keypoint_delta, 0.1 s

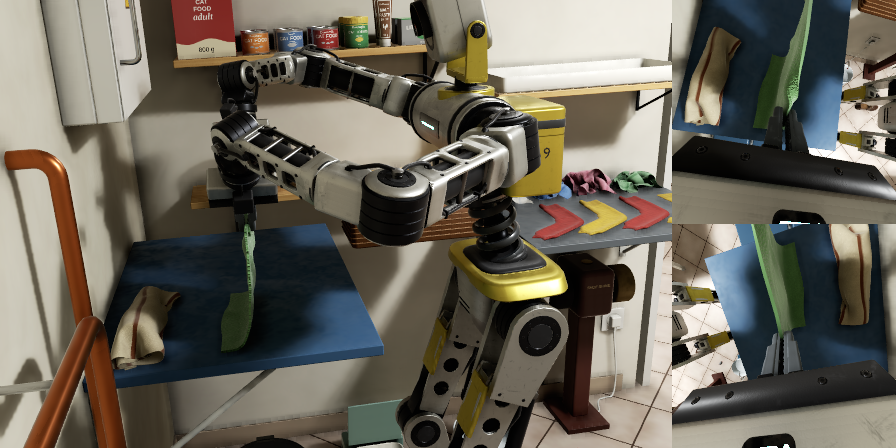R -196 337 1307, 3 96 -27, -99 0 -13, 3. L -173 361 1119, -7 84 54, 99 0 12, 6. Base. Camera 588, -2 31 95, 100 5 0

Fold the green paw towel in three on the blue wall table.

R519517503504500499495500498 L518517502505500500496500499 B500500500
